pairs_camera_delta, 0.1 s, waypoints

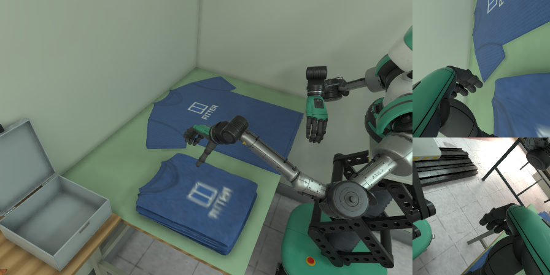R 415 -22 1094, -7 77 63, 3 63 -77, 83, tips 15 -2 125, 21 96 126, 4 96 126, -12 97 122, -27 97 106. L -33 49 940, -52 70 49, 20 66 -72, 83, tips 15 2 124, 21 -96 125, 4 -96 125, -12 -97 122, -28 -97 106. Base. Camera 792, 8 -77 -63

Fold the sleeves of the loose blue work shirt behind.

R: position x=-1 y=+0 z=+1 rotation rx=+0.4 ry=+0.0 rz=+0.1 grip=+1 thumb thumb_x=+0 thumb_y=-1 thumb_z=+0 index index_x=+0 index_y=+0 index_z=+0 middle middle_x=+0 middle_y=+1 middle_z=+0 ring ring_x=+0 ring_y=+0 ring_z=+0 little little_x=+0 little_y=+0 little_z=+1 | L: position x=-1 y=+1 z=+2 rotation rx=-0.1 ry=+0.1 rz=-0.1 grip=-1 thumb thumb_x=-1 thumb_y=+0 thumb_z=+0 index index_x=+0 index_y=+0 index_z=+1 middle middle_x=+0 middle_y=+0 middle_z=+0 ring ring_x=+0 ring_y=+0 ring_z=+0 | base forward=+38 left=+66 turn_left=-17.6
